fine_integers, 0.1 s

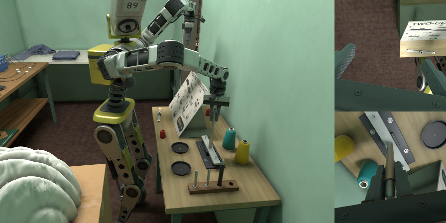R 489 -143 204, 0 0 -100, -100 3 0, 15. L 313 463 436, 0 0 -100, 0 -100 0, 110. Base. Camera 412 -1095 689, -13 89 -44, 99 16 2
48870,-14265,20379,21858,-22560,-4,1540,31293,46303,43608,-31411,-6,-3,11000,0,0,0

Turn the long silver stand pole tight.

48864,-14266,20383,18617,-25301,-4,2640,31303,46279,43618,-31408,-11,-1,11000,-1,-2,1
